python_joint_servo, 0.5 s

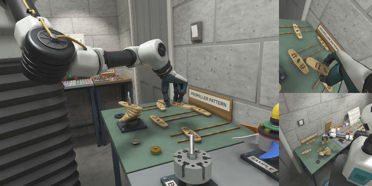R joints -11 47 105 35 -54 18, 418 -442 118, 1 0 -100, 100 -6 1, 32, tips 15 22 124, 24 68 126, 6 69 125, -10 41 58, -21 40 53. Torso joints 460. Base. Camera -137 -869 322, 65 72 -22, 73 -68 -7
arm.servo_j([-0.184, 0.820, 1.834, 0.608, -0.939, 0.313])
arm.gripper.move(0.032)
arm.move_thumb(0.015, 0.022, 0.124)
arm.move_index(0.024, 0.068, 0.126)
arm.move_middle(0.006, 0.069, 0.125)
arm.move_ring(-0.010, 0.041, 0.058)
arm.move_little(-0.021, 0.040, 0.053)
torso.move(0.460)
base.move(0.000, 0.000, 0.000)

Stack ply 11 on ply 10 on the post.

arm.servo_j([-0.322, 0.803, 2.251, 0.466, -1.157, 0.507])
arm.gripper.move(0.017)
arm.move_thumb(0.016, 0.040, 0.119)
arm.move_index(0.023, 0.059, 0.124)
arm.move_middle(0.006, 0.060, 0.122)
arm.move_ring(-0.010, 0.042, 0.056)
arm.move_little(-0.021, 0.041, 0.051)
base.move(0.000, 0.000, -0.001)
